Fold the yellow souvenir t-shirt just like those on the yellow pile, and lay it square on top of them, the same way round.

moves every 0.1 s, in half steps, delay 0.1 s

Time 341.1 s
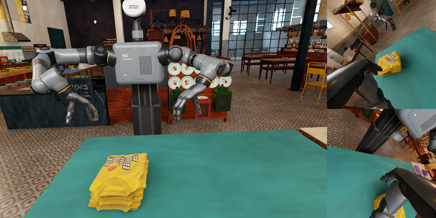C518 R397583457500597474576517563096t517488622i529602625m506607625r482607621e336511521 L523573438500600495594502535096t517510623i529396624m506395625r482396621e585536525

hold
hold
hold
hold
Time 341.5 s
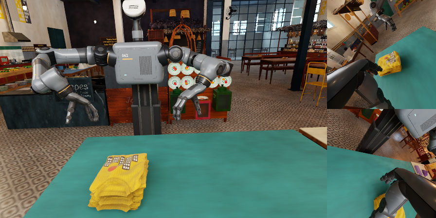C518 R397583457500597474576517563096t517488622i529602625m506607625r482607621e336511521 L523573438500600495594502535096t517510623i529396624m506395625r482396621e585536525

hold
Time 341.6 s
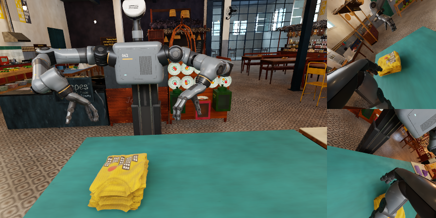C518 R397583457500597474576517563096t517488622i529602625m506607625r482607621e336511521 L523573438500600495594502535096t517510623i529396624m506395625r482396621e585536525

hold
hold
hold
hold
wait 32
done
